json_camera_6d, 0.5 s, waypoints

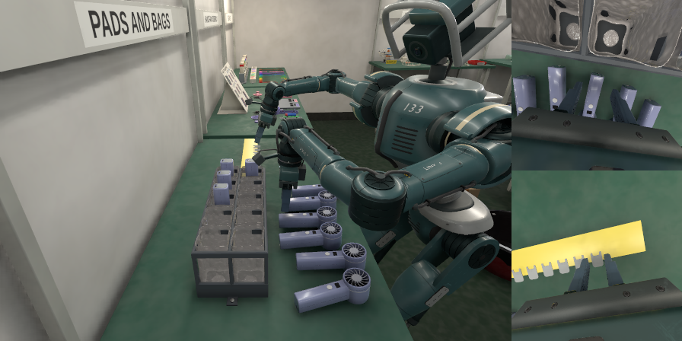R 7 -133 1278, -32 84 43, 1 -45 89, 28. L 83 87 858, -5 89 45, 8 -45 89, 52. Base. Camera 1351, -2 -89 -45
{"right": {"position": [0.007, -0.133, 1.278], "rotation": [-0.947, -0.292, -0.134, 0.011, -0.448, 0.894], "gripper": 0.028}, "left": {"position": [0.083, 0.087, 0.858], "rotation": [-0.996, -0.081, 0.049, 0.080, -0.448, 0.891], "gripper": 0.052}, "base": [0.000, 0.000, 0.000]}

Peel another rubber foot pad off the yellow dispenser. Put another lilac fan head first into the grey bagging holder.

{"right": {"position": [0.010, -0.113, 1.287], "rotation": [-0.947, -0.296, -0.127, 0.020, -0.448, 0.894], "gripper": 0.028}, "left": {"position": [0.084, 0.141, 0.884], "rotation": [-0.996, -0.080, 0.049, 0.080, -0.448, 0.890], "gripper": 0.052}, "base": [0.000, 0.000, 0.000]}
